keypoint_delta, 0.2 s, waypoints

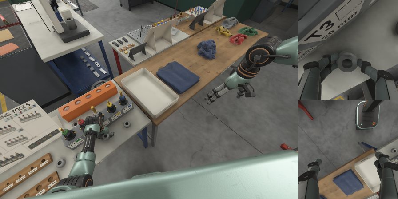R 337 455 326, 0 100 0, -99 0 -16, 126, tips 0 -75 146, 12 74 147, -12 74 147. L -295 847 281, -1 100 0, 100 1 3, 41, tips 0 29 145, 12 -30 147, -12 -29 146. Base. Camera 875, 0 82 57, 100 0 0

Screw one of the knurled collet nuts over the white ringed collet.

R500500500i500500500m500500500 L500469500485501504516501493t500476492i500520495m500518495 B500500500
